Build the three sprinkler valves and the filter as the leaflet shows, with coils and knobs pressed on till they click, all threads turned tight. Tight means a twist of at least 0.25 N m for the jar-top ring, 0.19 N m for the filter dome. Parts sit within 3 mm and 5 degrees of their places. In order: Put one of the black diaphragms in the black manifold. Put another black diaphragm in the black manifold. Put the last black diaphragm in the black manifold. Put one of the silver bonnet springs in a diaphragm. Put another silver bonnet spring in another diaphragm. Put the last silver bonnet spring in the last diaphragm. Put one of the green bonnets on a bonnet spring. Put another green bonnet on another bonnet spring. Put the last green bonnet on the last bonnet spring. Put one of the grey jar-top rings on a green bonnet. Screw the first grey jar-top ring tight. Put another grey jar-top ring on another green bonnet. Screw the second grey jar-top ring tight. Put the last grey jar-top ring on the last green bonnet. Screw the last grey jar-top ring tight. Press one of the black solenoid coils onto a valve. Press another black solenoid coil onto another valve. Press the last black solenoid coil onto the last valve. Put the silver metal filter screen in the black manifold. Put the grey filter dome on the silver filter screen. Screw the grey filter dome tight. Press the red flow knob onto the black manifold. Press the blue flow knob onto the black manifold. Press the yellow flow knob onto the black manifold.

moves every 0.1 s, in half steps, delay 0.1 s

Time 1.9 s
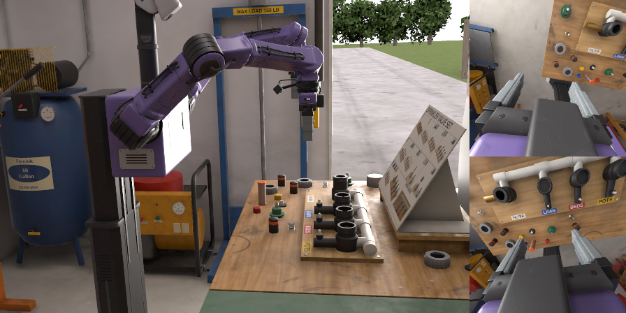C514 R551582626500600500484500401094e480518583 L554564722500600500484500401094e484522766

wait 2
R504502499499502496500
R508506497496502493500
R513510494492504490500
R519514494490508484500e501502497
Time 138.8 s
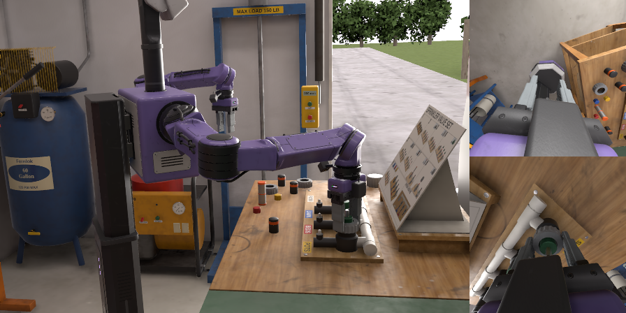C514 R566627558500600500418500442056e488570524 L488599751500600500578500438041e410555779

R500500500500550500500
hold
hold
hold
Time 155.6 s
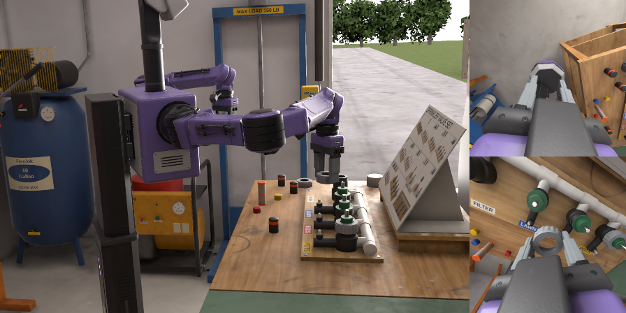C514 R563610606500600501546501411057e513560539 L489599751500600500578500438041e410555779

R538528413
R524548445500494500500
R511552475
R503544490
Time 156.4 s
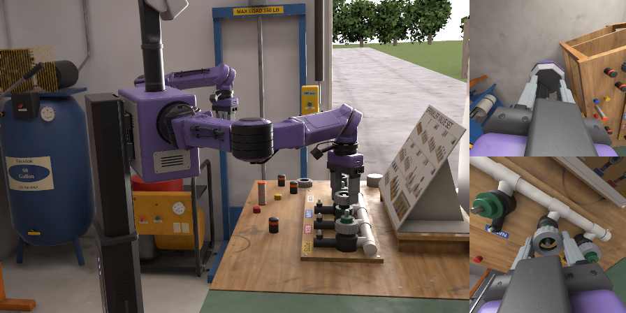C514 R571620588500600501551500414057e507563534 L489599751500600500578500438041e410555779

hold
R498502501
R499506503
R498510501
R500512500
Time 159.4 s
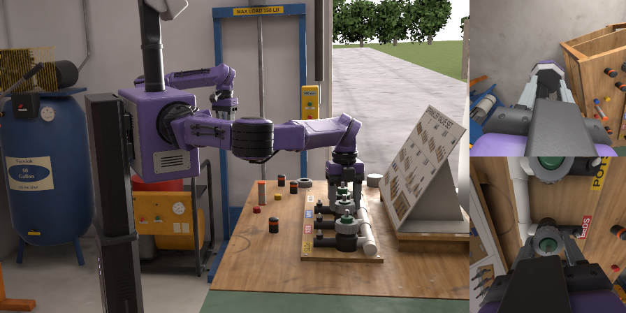C514 R571626588500600500400500496057e507563534 L488599751500600500578500438041e410555779

hold
R500500500
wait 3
R500500500500500500510
hold
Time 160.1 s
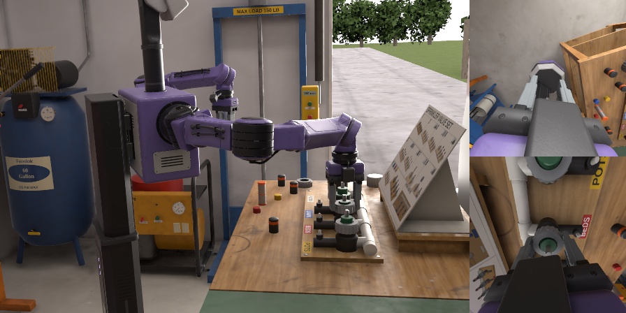C514 R571626588500600500400500497057e507563534 L488599751500600500578500438041e410555779

hold
hold
R500500500500484500500
R500502500500442500500
R498502501500400500500
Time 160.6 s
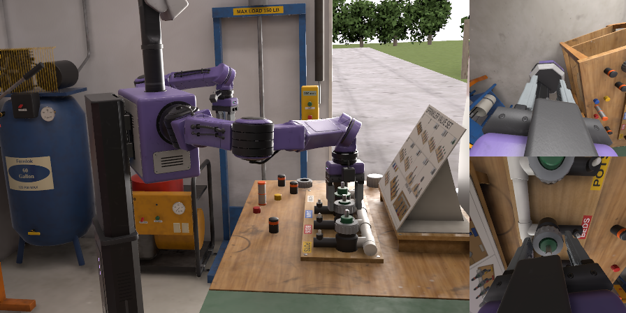C514 R571626588500600500400500492067e507563534 L489599751500600500578500438041e410555779

R498502501500374500500
R498502501500368500500
R500500500500366500500
R500500500501366502500
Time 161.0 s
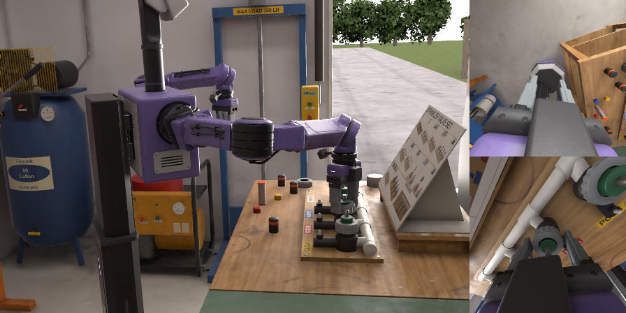C514 R570626589500600500433500426067e507563534 L489599751500600500578500438041e410555779

R500500500501366502500
R500500500500366500500
R500500500500366500500
R500498500500366500500e501508497
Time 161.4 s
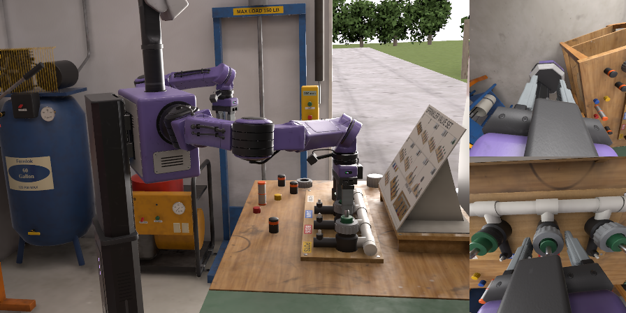C514 R570627589500600500509500400067e507563534 L489599751500600500578500438041e410555779

R500498500500366500500
R500500500500366500500
R500500500500366500500
R500500500500366500500
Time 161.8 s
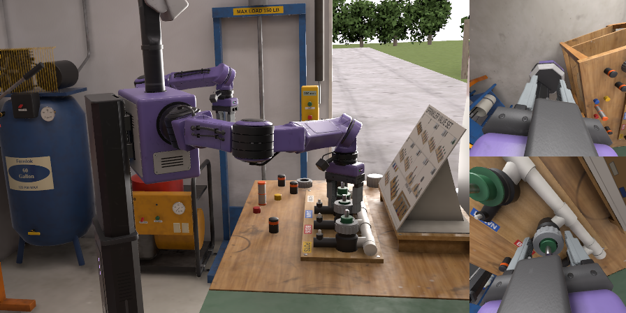C514 R571626589500600500580500440067e507564534 L489599751500600500578500438041e410555779

R500500500500366500500
R500500500500366500500
R500500500500366500500
R500500500500366500500
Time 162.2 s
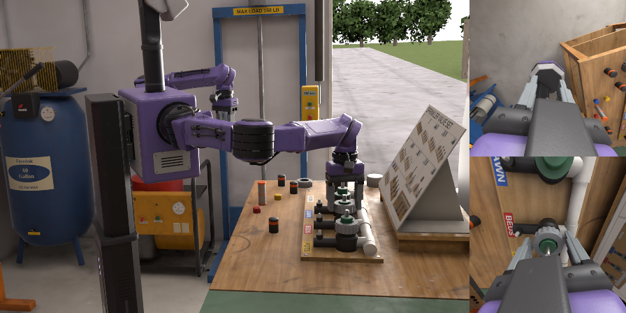C514 R571626589499600500598501518067e507564534 L489599751500600500578500438041e410555779

R500498500500366500500
R500498500500366500500
R500498500502366499500
R500500500502366499500e497510497 Le500498500
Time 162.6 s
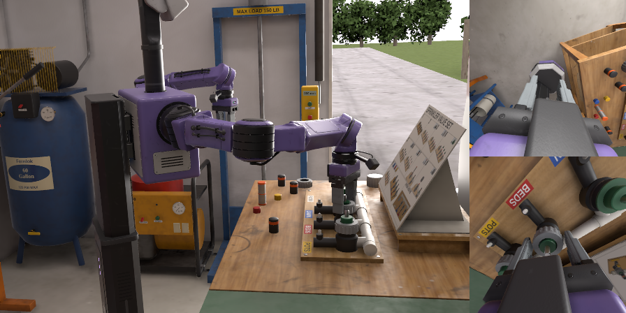C514 R571626589500600499553501585067e507564534 L489599751500600500578500438041e410555779

R500500500502366499500
R499500498500366500500
R500500500500366500500
R500500500500374500500
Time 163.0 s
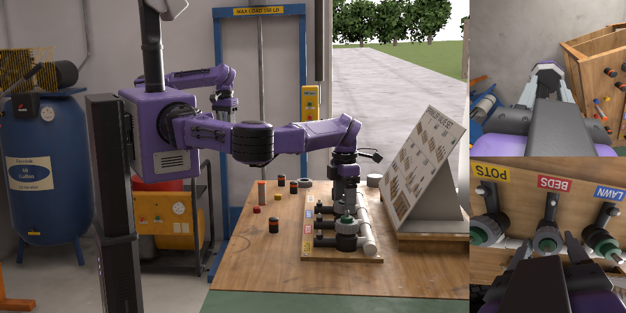C514 R571626589500600500473500596067e507565534 L489599751500600500578500438041e410555779

R500500500500394500500
R500500500500418500500
R500500500500444500500
R500500500500464500500
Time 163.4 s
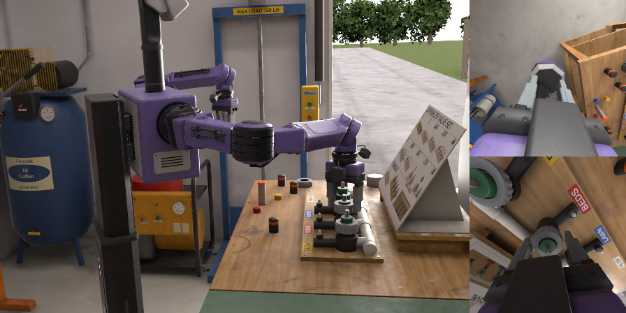C514 R571626589500600500421500562067e507565534 L489599751500600500578500438041e410555779

R500500500500482500500
hold
hold
R500500500500500500460
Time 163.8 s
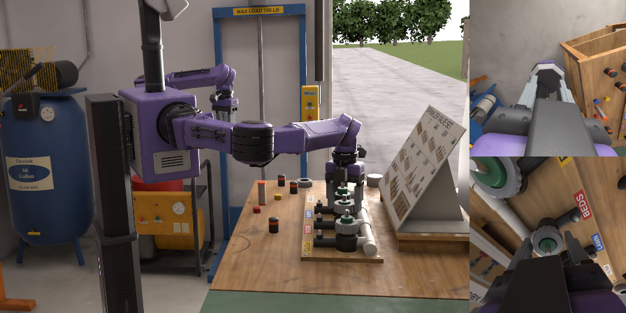C514 R571626589500600500415500552067e507565534 L489599751500600500578500438041e410555779

R500498500500500500460
R500498500500500500460
R500498500500500500490
R498498501500518500490
R498500501500558500490
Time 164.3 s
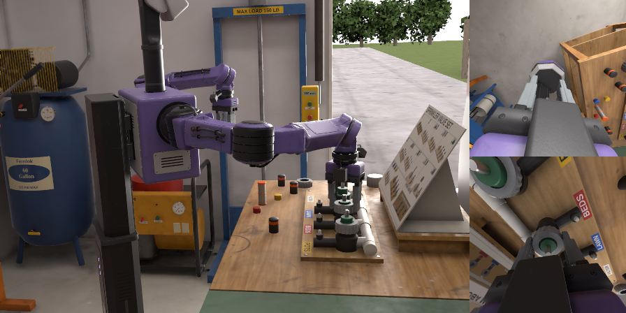C514 R571626589500600500415500552056e507565534 L489599751500600500578500438041e410555779

R498500501500598500500
R498500501500622500500
R498500501500630500500
R498500501500630500500
